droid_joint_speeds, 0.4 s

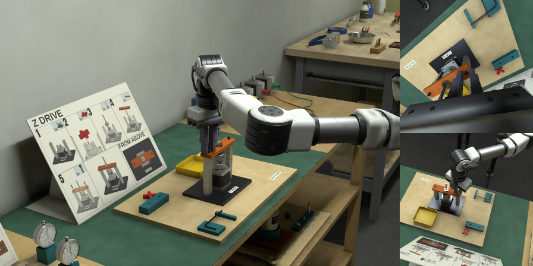R joints -52 93 82 98 86 96 154, 763 28 164, 1 -1 -100, 35 94 0, 16. Torso joints 635. Base. Camera 24 1317 761, 48 -81 -35, -86 -51 0

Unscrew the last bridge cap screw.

[0.00, 0.00, 0.00, 0.00, 0.00, 0.00, 0.01, 1.00, 0.000, 0.000, 0.000, 0.000]
